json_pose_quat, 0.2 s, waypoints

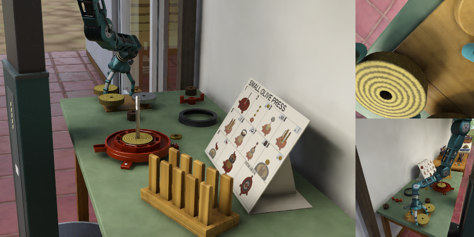R 326 306 45, -17 9 -98, 8 -99 -10, 128, tips 0 -73 153, 62 36 152, -63 36 153. Base. Camera -460 -1731 723, 45 82 -35, 88 -47 3
{"arm": {"position": [0.326, 0.306, 0.045], "rotation": [0.047, -0.995, -0.042, 0.083], "gripper": 0.128, "thumb": [0.000, -0.073, 0.153], "index": [0.062, 0.036, 0.152], "middle": [-0.063, 0.036, 0.153]}, "base": [0.000, 0.000, 0.000]}

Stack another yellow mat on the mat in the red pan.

{"arm": {"position": [0.325, 0.306, 0.045], "gripper": 0.115, "thumb": [0.000, -0.065, 0.153], "index": [0.055, 0.032, 0.152], "middle": [-0.056, 0.032, 0.153]}}
